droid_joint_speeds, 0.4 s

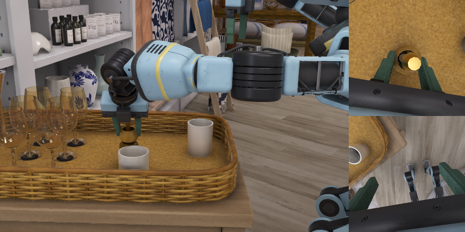R joints 157 0 -85 74 -62 102 -101, 469 63 310, 0 0 -100, 0 -100 0, 110. L joints -41 120 73 68 123 -72 117, 631 434 102, 19 -42 -89, -91 -42 0, 41. Torso joints 229. Camera 93 1291 483, 41 -86 -32, -90 -43 1

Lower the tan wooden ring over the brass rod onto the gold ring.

[0.00, 0.00, 0.00, 0.00, 0.00, 0.00, 0.00, 0.00, -0.03, 0.00, -0.01, -0.01, 0.01, 0.03, -0.02, 0.38, 0.000]
